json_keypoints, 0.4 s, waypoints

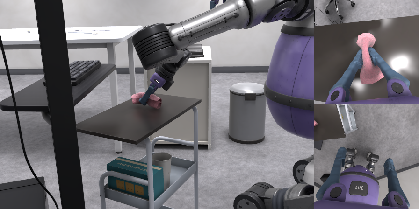R 445 23 887, 0 0 -100, 0 -100 0, 100. L 478 375 643, 50 34 -80, 55 -83 0, 7. Camera -547 1096 1019, 76 -58 -30, -61 -79 -4
{"right": {"points": [444.8, 23.0, 1007.2, 445.1, 83.2, 887.3, 444.8, -36.8, 887.1]}, "left": {"points": [417.7, 334.5, 738.0, 485.6, 363.9, 642.5, 470.6, 386.4, 642.6]}}

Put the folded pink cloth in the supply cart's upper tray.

{"right": {"points": [444.6, 22.5, 1007.4, 444.9, 82.7, 887.5, 444.6, -37.3, 887.3]}, "left": {"points": [374.6, 308.0, 789.4, 416.5, 324.5, 677.5, 408.5, 348.2, 680.9]}}
